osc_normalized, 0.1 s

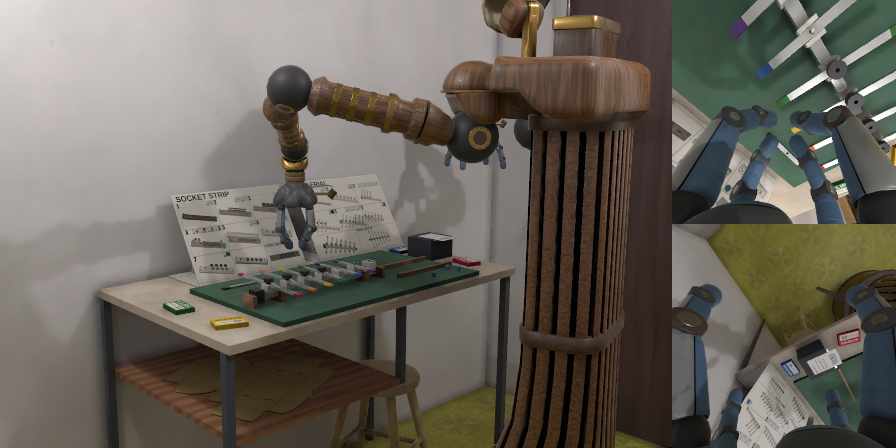R 450 -677 318, 0 0 -100, 0 100 0, 195, tips 0 -110 179, 109 0 179, 0 109 179, -109 0 179. L 654 178 141, 0 0 -100, -99 14 0, 30, tips 0 25 179, 25 0 179, 0 -25 179, -24 0 179. Base. Camera -612 1918 573, 53 -83 -17, -84 -54 0

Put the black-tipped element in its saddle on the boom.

[0.000, 0.000, 0.000, 0.000, 0.000, 0.000, -1.00, 0.000, 0.000, 0.000, 0.000, 0.000, 0.000, 0.000, 0.000, 0.000, 0.000, 0.000, 0.000, 0.078, 0.061, -0.002, -0.006, 0.011, 0.112, 0.69, 0.000, 0.000, 0.000, 0.000, 0.000, 0.000, 0.000, 0.000, 0.000, 0.000, 0.000, 0.000, 0.000, 0.000, 0.000]
